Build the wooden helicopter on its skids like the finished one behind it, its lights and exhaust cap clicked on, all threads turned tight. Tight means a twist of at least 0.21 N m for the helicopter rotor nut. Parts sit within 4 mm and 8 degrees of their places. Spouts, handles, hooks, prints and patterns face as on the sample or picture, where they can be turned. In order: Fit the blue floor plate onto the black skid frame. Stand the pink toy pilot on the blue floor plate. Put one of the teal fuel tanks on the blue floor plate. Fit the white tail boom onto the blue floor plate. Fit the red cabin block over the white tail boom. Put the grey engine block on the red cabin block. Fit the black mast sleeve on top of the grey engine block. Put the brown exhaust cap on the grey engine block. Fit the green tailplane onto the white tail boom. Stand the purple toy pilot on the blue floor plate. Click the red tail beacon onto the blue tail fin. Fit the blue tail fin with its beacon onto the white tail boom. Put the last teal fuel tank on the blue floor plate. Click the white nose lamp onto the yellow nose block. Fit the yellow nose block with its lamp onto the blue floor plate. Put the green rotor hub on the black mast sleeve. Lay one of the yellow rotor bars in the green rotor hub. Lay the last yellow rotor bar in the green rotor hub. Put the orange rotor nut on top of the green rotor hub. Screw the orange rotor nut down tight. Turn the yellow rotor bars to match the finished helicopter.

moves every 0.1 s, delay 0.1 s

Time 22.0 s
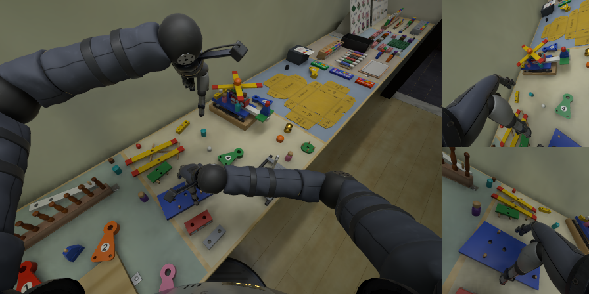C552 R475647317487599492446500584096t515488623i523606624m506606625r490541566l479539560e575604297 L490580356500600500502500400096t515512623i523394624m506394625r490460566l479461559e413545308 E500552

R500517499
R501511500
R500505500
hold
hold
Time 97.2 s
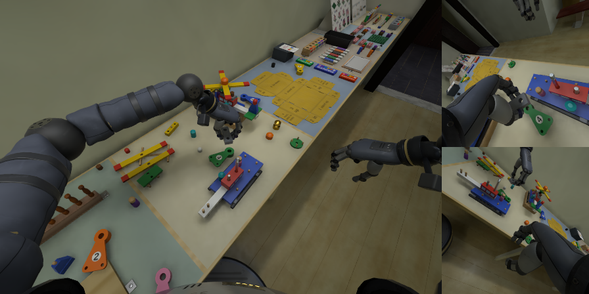C552 R593612316500600500427500569042t515519624i524575625m506575625r490540567l478539560e643544231 L508617354500600500403500477023t515473624i524435625m506435625r490457556l478459551e418572308 E500552

Lt502481495i499509498 B500500531
R499500500 Lt502482495 B500500537
Lm500509497 B500500541
R499500501500499500500 Lt502483495i499508498 B500500546
Lt501484496m499508497 B500500551
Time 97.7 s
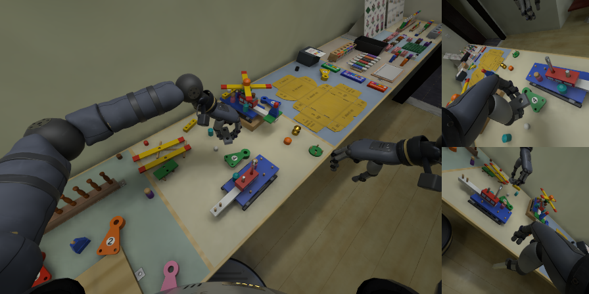C552 R593612316500600500427500569042t515519624i524575625m506575625r490540567l478539560e643544231 L508617354500600500403500476023t515473624i524435625m506435625r490457556l478459551e418572308 E500552

Lt501485496i499507498m499508497 B500500556
Lt501486496 B500500560
Lt501486497m500507498 B500500564
L499500500 B500500568
R499499500 B500500571
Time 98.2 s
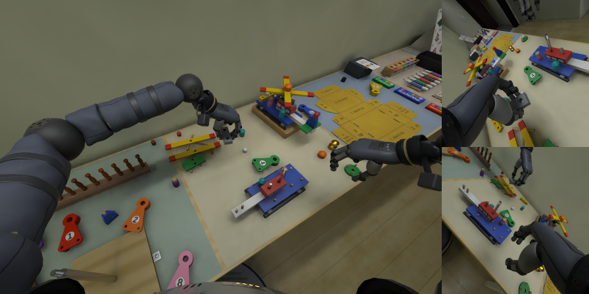C552 R593612316500600500427500568042t515519624i524575625m506575625r490540567l478539560e643545231 L508617354500600500403500476024t515474624i524435625m506435626r490457556l478459551e418572308 E500552

B500500574
Lt501487497i499505499 B500500577
Lt501489497m500506498 B500500579
L499500499t501490498i499504499m500505498 B500500581
Lt501491498 B500500583
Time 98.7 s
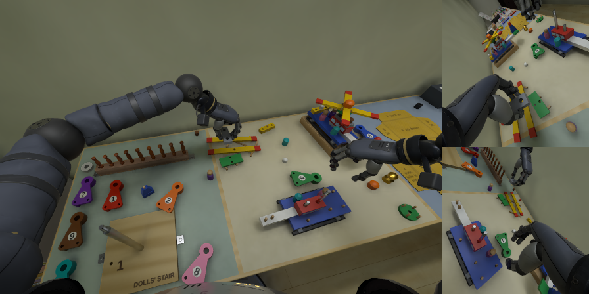C552 R593612316500600500427500568042t515519624i524575625m506575625r490540567l478539560e643545231 L508617354500600500403500476024t515474624i524435626m506435626r490457556l478459551e417572308 E500552

B500500585
B500500585
Lt501490498 B500500586
B500500586
Lt501489497m499505498 B500500586
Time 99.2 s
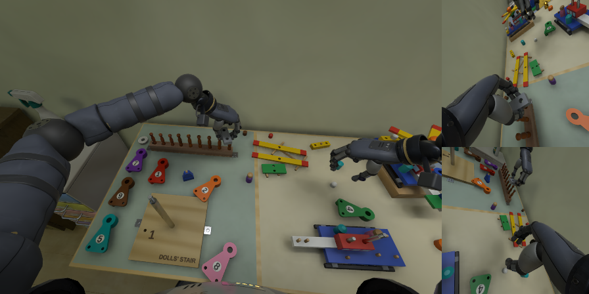C552 R593612316500600500427500568042t515519624i524575625m506575625r490540567l478539560e643545231 L508617354500600500403500476024t515474624i524435626m507435626r490457556l478459551e417572307 E500552

B500500585
B500500584
L500499500t501487497i500506499m500507498 B500500583
Lt501484496i499508498m500508497 B500500581
Lt501483496m500509497 B500500578
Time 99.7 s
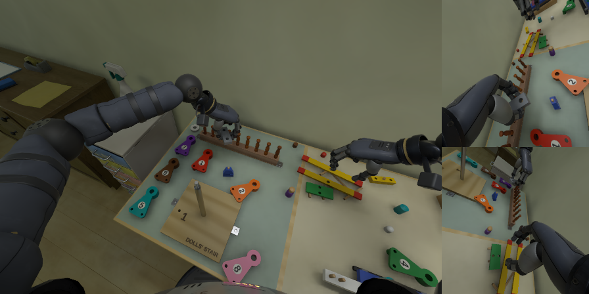C552 R593612316500600500427500568042t515519624i524575625m506575625r490540567l478539560e643545231 L508617354500600500403500476024t515474624i524434626m506435626r490457556l478459551e417572308 E500552

Lt501484496m500508497 B500500575
Lt501486496i499507498 B500500573
Lt501487497i499506498m499507498 B500500570
Lt500489497m499506497 B500500566
Li500505499m499506498 B500500561
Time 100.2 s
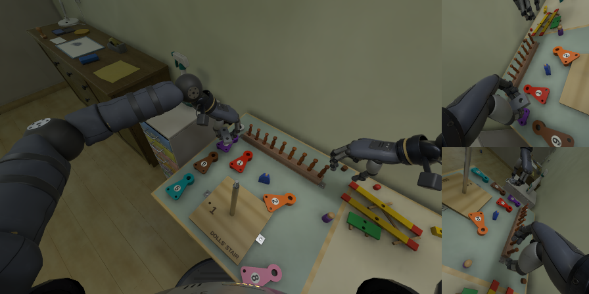C552 R593612316500600500427500568042t515519624i524575625m506575625r490540567l478539560e642545235 L508617354500600500403500476024t515473624i524434625m506435626r490457556l478459551e415572305 E500552

B500500557
L501500499t501485496i500507498m500507498 B500500553
R501500499 Lt501484496m500508497 B500500549
Lt501485496i499507498 B500500544
B500500539
